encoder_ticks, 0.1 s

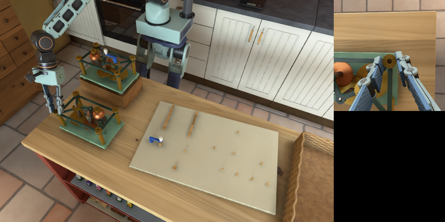R joints 9 56 -8 61 22 47 -39, 754 -118 960, 34 8 -94, 25 -97 0, 26. Torso joints 403. Base. Camera 1120 558 1703, -58 -26 -77, -42 91 1
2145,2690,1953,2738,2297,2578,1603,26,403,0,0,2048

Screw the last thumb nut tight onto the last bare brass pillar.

2018,2688,1801,2770,2310,2549,1962,15,402,0,0,2048
